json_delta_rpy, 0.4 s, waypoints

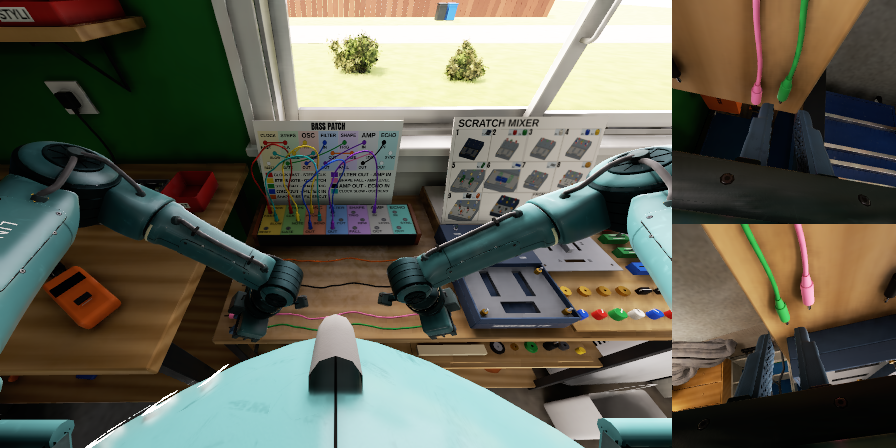R 312 -245 46, 0 -59 -81, 100 -1 0, 21. L 308 216 41, -1 60 -80, -100 -1 0, 21. Base. Head 0 46. Camera 110 0 559, 70 0 -72, 0 -100 0

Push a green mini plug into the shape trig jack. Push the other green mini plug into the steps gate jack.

{"right": {"position": {"x": -0.4, "y": -0.3, "z": -4.4}, "rotation": {"roll": -0.8, "pitch": 0.4, "yaw": 0.3}}, "left": {"position": {"x": 0.5, "y": 0.1, "z": -0.3}, "rotation": {"roll": -0.2, "pitch": -0.1, "yaw": 0.1}}, "base": {"forward": -0.1, "left": 0.0, "turn_left": 0.0}, "head": {"pan": 0.0, "tilt": -0.1}}
